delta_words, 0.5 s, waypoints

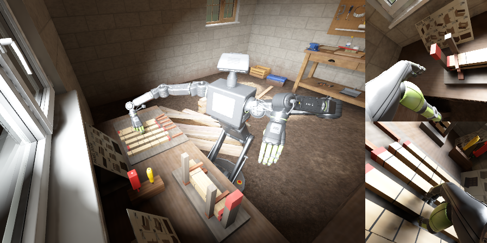R -371 860 1057, 0 100 0, 52 0 -86, 30, tips 15 25 124, 24 70 125, 6 70 125, -9 40 63, -21 39 57. L 330 534 501, 1 100 0, 48 0 88, 96, tips 15 12 123, 21 -106 124, 4 -106 125, -13 -107 122, -28 -104 102. Base. Camera 896, -2 59 81, 100 3 0

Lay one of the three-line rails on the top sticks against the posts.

R right 9 up 65 near 9 cw 2 close 15t504539484i498478493m499479492r500500495l500501496 L right 0 B500500500
